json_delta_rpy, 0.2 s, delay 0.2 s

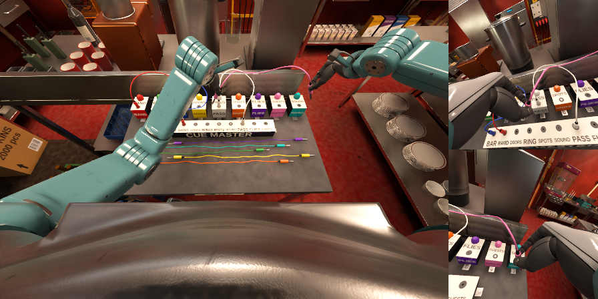R 551 -320 242, 12 30 -95, 93 -37 0, 2, tips 15 34 125, 16 58 126, 7 44 66. L 525 25 241, 12 -29 -95, -93 -37 0, 1, tips 15 -36 124, 16 -59 126, 7 -45 63. Base. Head 0 62. Camera 93 0 610, 47 0 -88, 0 -100 0

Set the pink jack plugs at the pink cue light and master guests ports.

{"right": {"position": {"x": 14.4, "y": 0.7, "z": -5.8}, "rotation": {"roll": 4.7, "pitch": -2.0, "yaw": -0.4}, "grip": 0.00}, "left": {"position": {"x": 2.7, "y": -45.1, "z": -5.8}, "rotation": {"roll": -5.0, "pitch": -2.0, "yaw": -0.2}, "grip": 0.00}}
